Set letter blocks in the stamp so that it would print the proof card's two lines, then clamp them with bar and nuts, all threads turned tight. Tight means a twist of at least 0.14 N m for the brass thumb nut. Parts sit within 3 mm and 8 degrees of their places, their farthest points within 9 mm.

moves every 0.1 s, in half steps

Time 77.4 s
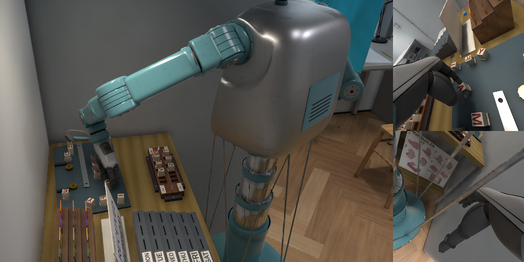C532 R573717583515599499401515508096t515488623i521606624m504606625e658643578 L444706496500600500432500573015t515474624i516432626m506456574e460615472

L498502500
hold
hold
Lt500497500i500504500
L500502500t500495500i500506500
Li500506500
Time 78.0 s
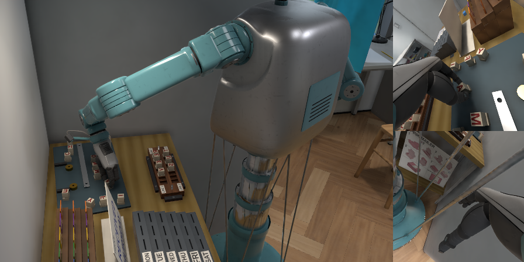C532 R573717583515599499401515508096t515488623i521606624m504606625e658643578 L444706496500600500432500573010t516471624i516436626m506456574e460615472

Lt500495500i500506500
Lt500496500
L502498500t500498499i500504499
L502494500t500493498i501509497m500500498
L500486500t500488496i502514495m500500497
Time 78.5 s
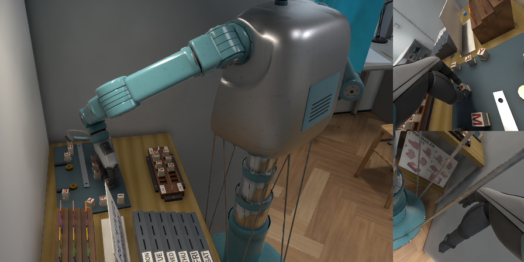C532 R573717583515599499401515508096t515488623i521606624m504606625e658643578 L444705496500600500432500573006t515469624i516440625m506456573e460615472

L498468500t501486496
L500454500t501485495i502514495m500500497
L502450500t502484495i503515495m500500497
L508458503498502500500m500500497e494472487
L529474508498508500500m500500497
